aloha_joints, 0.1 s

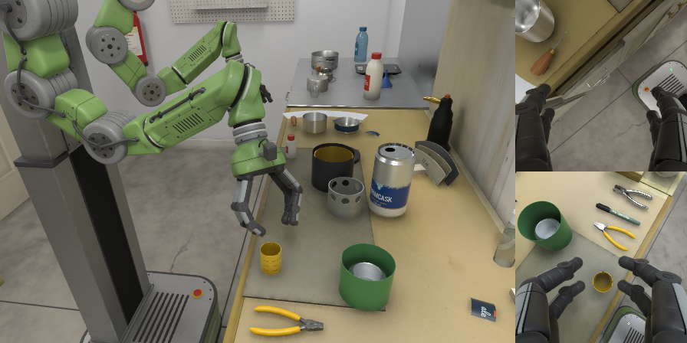R joints 5 -15 59 76 114 121 -87, 534 -341 123, 29 -44 -85, -84 -54 0, 46, tips 18 -31 147, 18 31 147, -18 31 146, -18 -31 147. L joints 39 -36 56 102 142 143 139, 369 336 87, 31 -12 -94, -67 -73 -12, 126, tips 18 74 147, 18 -74 147, -18 -74 147, -18 74 147. Torso joints 794. Base. Camera 608 -850 531, -16 85 -50, 99 16 -4
[0.677, -0.634, 0.969, 1.782, 2.472, 2.497, 2.434, 1.00, 0.018, 0.074, 0.147, 0.018, -0.074, 0.147, -0.018, -0.074, 0.147, -0.018, 0.074, 0.147, 0.087, -0.265, 1.021, 1.327, 1.990, 2.108, -1.524, 0.36, 0.018, -0.031, 0.147, 0.018, 0.031, 0.147, -0.018, 0.031, 0.146, -0.018, -0.031, 0.147, 0.794, 0.000, 0.000, 0.000]

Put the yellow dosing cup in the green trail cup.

[0.677, -0.635, 0.970, 1.783, 2.472, 2.497, 2.433, 1.00, 0.018, 0.074, 0.147, 0.018, -0.074, 0.147, -0.018, -0.074, 0.147, -0.018, 0.074, 0.147, 0.092, -0.267, 0.972, 1.336, 2.027, 2.050, -1.478, 0.42, 0.018, -0.035, 0.147, 0.018, 0.035, 0.147, -0.018, 0.035, 0.146, -0.018, -0.035, 0.147, 0.794, 0.000, 0.000, 0.000]
